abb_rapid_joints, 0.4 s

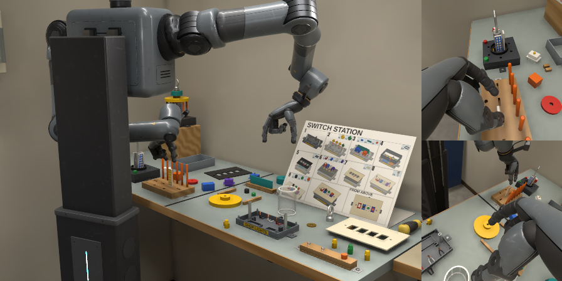R joints 52 99 -78 106 135 -70 -83, 353 -393 243, -32 -5 -95, 0 100 -5, 53, tips 17 -1 124, 28 94 125, 6 44 75, -13 40 66. L joints -5 9 -65 104 -36 -107 149, 357 31 132, 39 -16 -91, -14 -98 11, 15, tips 16 -25 123, 25 -68 125, 6 -44 75, -13 -40 67. Torso joints 895. Base. Camera -1152 -834 581, 89 41 -21, 42 -91 -1
T_ROB_R: MoveAbsJ [51.6,99.1,-78.4,106.1,135.4,-69.8,-83.1], vmax, fine, tool0;
T_ROB_R: g_MoveTo 53.5;
T_ROB_R: Set_thumb [16.9,-1.1,123.7];
T_ROB_R: Set_index [27.9,93.8,125.2];
T_ROB_R: Set_middle [5.6,43.9,75.0];
T_ROB_R: Set_ring [-13.1,40.3,66.4];
T_ROB_L: MoveAbsJ [-4.7,9.5,-65.2,103.5,-36.2,-106.7,148.7], vmax, fine, tool0;
T_ROB_L: g_MoveTo 14.7;
T_ROB_L: Set_thumb [16.4,-24.8,123.5];
T_ROB_L: Set_index [25.5,-68.3,124.9];
T_ROB_L: Set_middle [5.6,-43.7,74.8];
T_ROB_L: Set_ring [-13.1,-40.2,66.6];
Set_torso [894.8];
Set_base [0.0,0.0,0.0];

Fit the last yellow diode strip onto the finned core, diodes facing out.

T_ROB_R: MoveAbsJ [51.6,99.1,-78.4,106.2,135.3,-69.8,-83.0], vmax, fine, tool0;
T_ROB_R: Set_thumb [17.0,-1.3,123.7];
T_ROB_R: Set_index [27.7,94.1,125.2];
T_ROB_R: Set_middle [5.6,44.0,75.0];
T_ROB_R: Set_ring [-13.2,40.3,66.5];
T_ROB_L: MoveAbsJ [-4.9,10.3,-65.2,101.0,-35.8,-103.2,149.8], vmax, fine, tool0;
T_ROB_L: g_MoveTo 14.9;
T_ROB_L: Set_thumb [16.5,-24.9,123.5];
T_ROB_L: Set_index [25.4,-68.4,124.8];
T_ROB_L: Set_middle [5.6,-43.4,74.6];
T_ROB_L: Set_ring [-13.3,-40.4,66.1];
